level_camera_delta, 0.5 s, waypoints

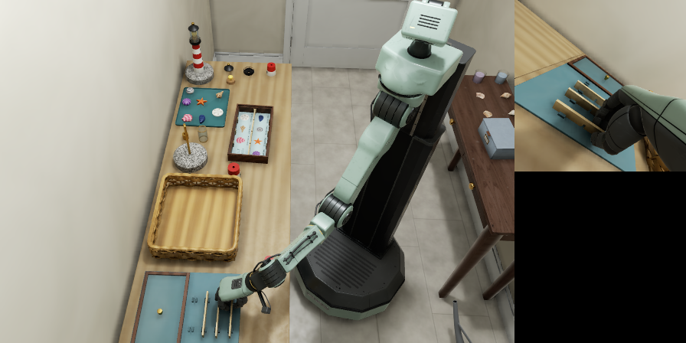R -94 1486 580, -6 100 0, -100 -6 5, 12, tips 20 40 148, 30 72 150, 8 71 150, -13 48 80. Base. Camera 1522, 0 79 62, 100 0 0

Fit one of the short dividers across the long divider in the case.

R500500500500500500488t500504500i500492500m500492500r500501500 B500500500
